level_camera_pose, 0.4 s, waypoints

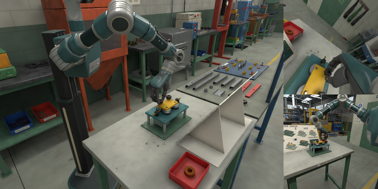R 78 421 747, -1 100 2, -78 1 -63, 20, tips 16 28 125, 24 63 126, 6 61 125, -10 43 56, -22 42 51. Base. Camera 566, -1 46 89, 100 3 0
R520605437499600502422501437020t500500500i500500500m500500500r500500500l500500500 B500500500

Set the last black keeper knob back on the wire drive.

R520604437500600501424500436020t500499500i500501500m500501500
